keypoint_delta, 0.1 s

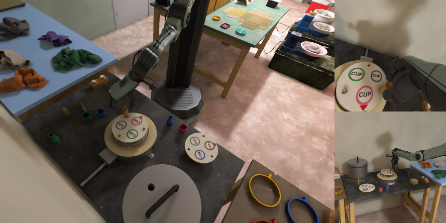R -150 628 517, 1 100 0, -93 1 -37, 33, tips 19 29 149, 31 81 150, 8 81 150, -13 50 73. Base. Camera 816, 6 78 63, 100 -8 0

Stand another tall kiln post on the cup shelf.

R500500500504500502496500499t501501500i500502500m500501500r500499506 B500500500
